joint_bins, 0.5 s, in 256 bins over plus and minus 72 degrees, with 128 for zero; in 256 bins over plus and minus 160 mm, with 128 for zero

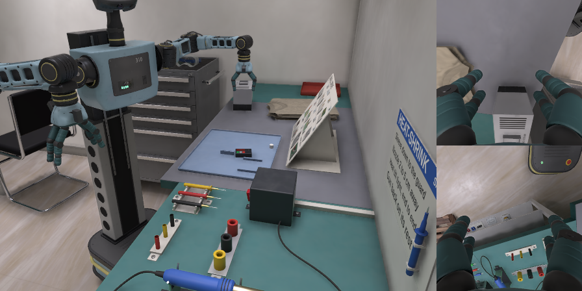R joints 14 99 -2 112 -78 98 111, 379 -424 219, 0 0 -100, 0 100 0, 112, tips 19 -66 131, 19 66 131, -19 66 131, -19 -66 131. L joints 82 114 -79 108 93 -93 26, 286 556 160, -1 1 -100, -86 -52 0, 78, tips 19 46 131, 19 -47 131, -19 -47 132, -19 48 131. Torso joints 660. Base. Camera 1188 -839 602, -55 72 -42, 80 60 -2

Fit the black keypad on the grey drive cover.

128 128 128 128 128 128 128 255 128 128 128 128 128 128 128 128 128 128 128 128 123 100 133 137 125 128 167 163 128 128 128 128 129 128 128 129 128 128 126 128 128 128 128 128
